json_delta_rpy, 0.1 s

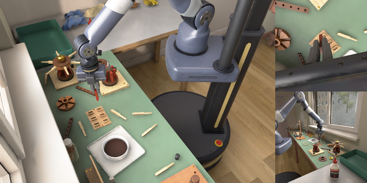R 485 256 105, -5 0 -100, -100 -5 5, 8. Base. Camera 302 968 833, 1 -70 -72, -100 -2 1

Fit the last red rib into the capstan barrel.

{"arm": {"position": {"x": 1.0, "y": -7.4, "z": 0.5}, "rotation": {"roll": 0.0, "pitch": 0.3, "yaw": 3.9}, "grip": 0.00}}
